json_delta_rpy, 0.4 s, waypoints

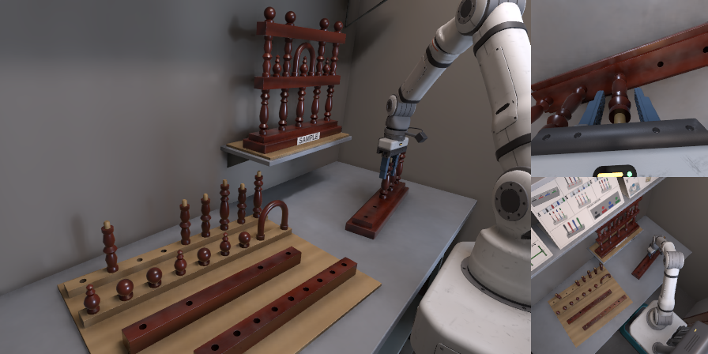R 445 -383 134, 0 0 -100, 12 99 0, 44. Base. Camera 94 684 494, 59 -72 -36, -76 -65 6

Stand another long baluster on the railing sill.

{"arm": {"position": {"x": 0.9, "y": 3.8, "z": 49.9}}}
